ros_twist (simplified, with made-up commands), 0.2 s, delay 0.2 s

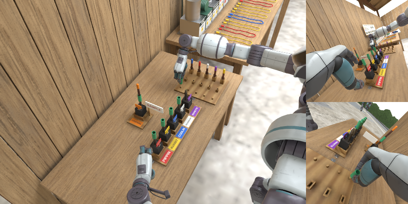R 774 -346 82, 0 0 -100, -5 100 0, 6, tips 22 38 153, 24 75 155, 9 54 84. L 540 319 215, 22 -52 -83, -59 60 -54, 68, tips 21 -14 153, 30 -102 155, 6 -102 155. Base. Camera 150 735 1242, 42 -52 -74, -82 -57 -7

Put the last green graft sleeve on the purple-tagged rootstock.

right_twist: {linear: {x: -0.075, y: 0.094, z: 0.192}, angular: {x: 0.02, y: 0.00, z: 0.04}}
right_gripper: {position: 0.000}
right_thumb: {thumb_x: 0.000, thumb_y: 0.000, thumb_z: 0.000}
right_index: {index_x: 0.000, index_y: 0.000, index_z: 0.000}
right_middle: {middle_x: 0.000, middle_y: 0.006, middle_z: -0.004}
left_twist: {linear: {x: 0.000, y: 0.000, z: 0.000}, angular: {x: 0.00, y: 0.00, z: 0.00}}
left_gripper: {position: 0.068}
left_thumb: {thumb_x: 0.000, thumb_y: 0.000, thumb_z: 0.000}
left_index: {index_x: 0.000, index_y: 0.000, index_z: 0.000}
left_middle: {middle_x: 0.000, middle_y: 0.000, middle_z: 0.000}
cmd_vel: {linear: {x: 0.000, y: 0.000}, angular: {z: 0.00}}
